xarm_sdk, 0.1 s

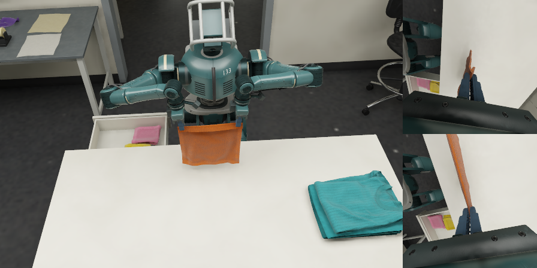R 361 -153 1106, -1 8 -100, 100 -1 -1, 4. L 360 89 1107, 0 -9 -100, 100 -1 0, 4. Base. Camera 1572 -74 2281, -70 0 -71, 4 100 -4
right.set_servo_cartesian([360.7, -152.8, 1105.8, -179.3, -4.8, 89.2])
right.set_gripper_position(31)
left.set_servo_cartesian([360.1, 88.7, 1107.0, 180.0, 4.9, 89.3])
left.set_gripper_position(31)
base.move(0.0, 0.0, 0.0)

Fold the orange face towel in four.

right.set_servo_cartesian([359.3, -152.3, 1109.4, -179.2, -4.8, 89.4])
right.set_gripper_position(15)
left.set_servo_cartesian([358.9, 89.5, 1109.5, 180.0, 4.9, 89.1])
left.set_gripper_position(20)
base.move(-0.1, 0.0, 0.0)
